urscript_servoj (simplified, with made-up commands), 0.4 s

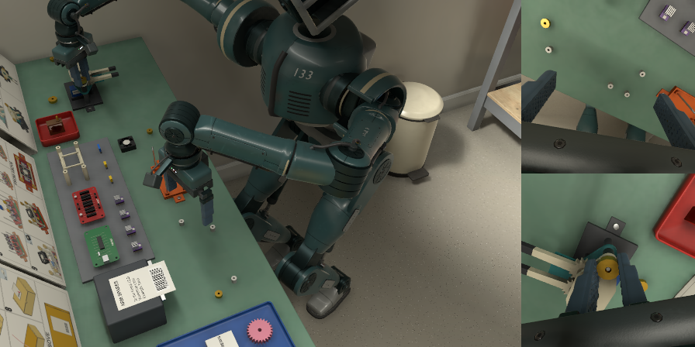R joints -36 109 36 90 -74 89 -101, 427 -480 910, 0 0 -100, 93 38 0, 22. L joints 109 28 -89 79 -75 102 -127, 508 134 991, 0 0 -100, 0 -100 0, 110. Torso joints 261. Base. Camera 899 772 1839, -47 -51 -72, -75 66 2
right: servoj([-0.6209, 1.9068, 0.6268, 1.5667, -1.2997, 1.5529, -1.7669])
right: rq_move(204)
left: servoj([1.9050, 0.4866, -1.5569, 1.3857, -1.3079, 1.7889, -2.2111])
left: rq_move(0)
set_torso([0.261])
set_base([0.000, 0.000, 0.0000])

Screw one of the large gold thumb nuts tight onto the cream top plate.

right: servoj([-0.5921, 1.9216, 0.5818, 1.5649, -1.2800, 1.5357, -0.8631])
right: rq_move(227)
set_base([0.000, 0.000, -0.0002])
